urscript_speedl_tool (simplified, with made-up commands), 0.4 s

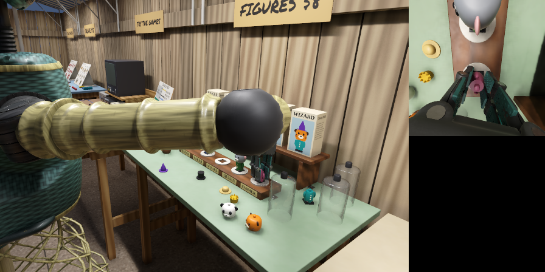R 214 439 890, 0 100 0, 94 0 34, 25. Base. Camera 505, 1 32 95, 100 -2 0

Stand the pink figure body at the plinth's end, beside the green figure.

speedl(in_tool([-0.001, 0.000, 0.002, 0.00, 0.00, 0.00]), a=5)
rq_move(109)
set_base([0.000, 0.000, 0.000])
